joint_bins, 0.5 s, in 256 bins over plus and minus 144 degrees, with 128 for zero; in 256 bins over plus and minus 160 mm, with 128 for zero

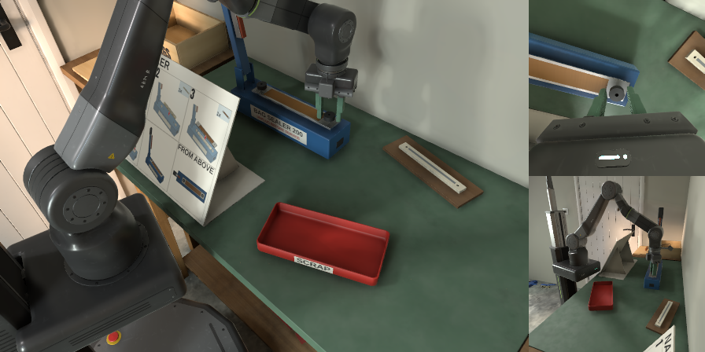R joints -13 50 71 0 59 -26, 642 68 104, 0 0 -100, 63 -78 0, 37. Torso joints 482. Base. Camera 144 -604 736, 29 64 -71, 87 -48 -7

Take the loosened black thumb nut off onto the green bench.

128 128 128 128 128 179 85 128 128 128 128
